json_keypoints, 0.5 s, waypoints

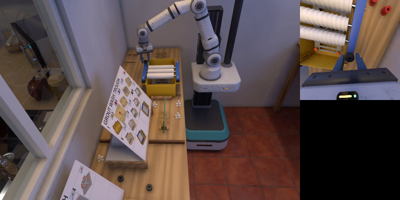R 126 -479 169, -1 -1 -100, 29 -96 0, 35. Base. Camera 1406 -283 964, -73 -11 -67, -8 99 -8
{"arm": {"points": [126.8, -477.9, 289.1, 117.9, -452.4, 169.0, 133.8, -504.9, 169.2]}, "base": [0.0, 0.0, 0.000]}

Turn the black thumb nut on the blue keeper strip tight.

{"arm": {"points": [127.0, -478.0, 288.6, 99.0, -474.0, 168.8, 153.1, -483.1, 168.4]}, "base": [0.2, 0.0, 0.000]}
